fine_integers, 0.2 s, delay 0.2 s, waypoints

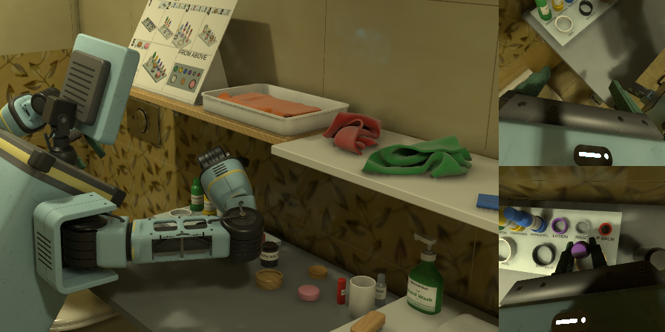R 599 -116 92, 48 15 -86, 30 -96 0, 28. L 354 257 206, 35 -51 -79, -82 -58 0, 110. Base. Camera -514 -1551 832, 60 74 -31, 78 -63 0
59867,-11623,9168,-29244,-4428,-7915,2761,35431,25653,20591,24110,-12453,8302,11000,0,0,0

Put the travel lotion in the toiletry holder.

63291,-6599,8847,-29290,-4203,-8007,2186,35465,25646,20620,24084,-12464,8361,11000,1,50,0
